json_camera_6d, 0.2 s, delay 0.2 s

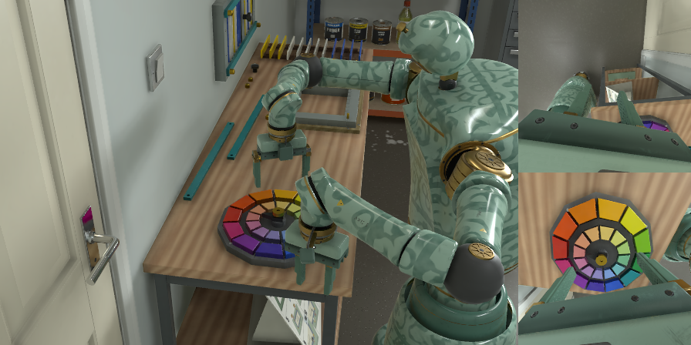R 55 15 1557, 1 85 53, 97 -13 19, 110. L 108 214 1221, 1 85 53, -87 -26 42, 48. Base. Camera 973, -1 -85 -53
{"right": {"position": [0.055, 0.015, 1.557], "rotation": [-0.231, -0.509, 0.829, 0.973, -0.132, 0.190], "gripper": 0.110}, "left": {"position": [0.108, 0.214, 1.221], "rotation": [-0.494, 0.464, -0.735, -0.869, -0.257, 0.422], "gripper": 0.048}, "base": [0.000, 0.000, 0.000]}

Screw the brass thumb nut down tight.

{"right": {"position": [0.082, -0.040, 1.602], "rotation": [-0.231, -0.509, 0.829, 0.973, -0.133, 0.189], "gripper": 0.110}, "left": {"position": [0.107, 0.213, 1.221], "rotation": [-0.494, 0.463, -0.736, -0.869, -0.257, 0.423], "gripper": 0.048}, "base": [0.000, 0.000, 0.000]}
